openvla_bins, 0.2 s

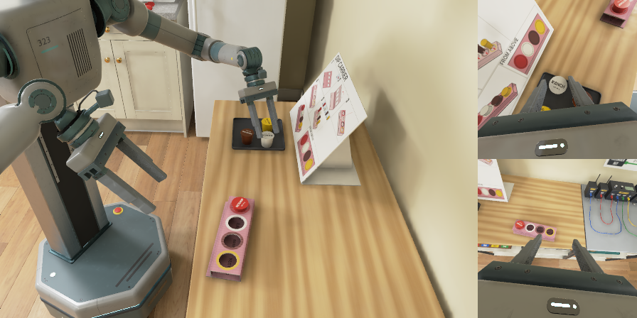R -172 64 761, 63 64 45, -9 64 -77, 80. L 101 -94 1325, 25 96 15, -88 29 -38, 57. Base. Camera 834, 2 -77 -64

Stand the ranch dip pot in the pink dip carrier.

128 128 128 128 128 128 159 129 130 130 129 127 129 107 128 128 128
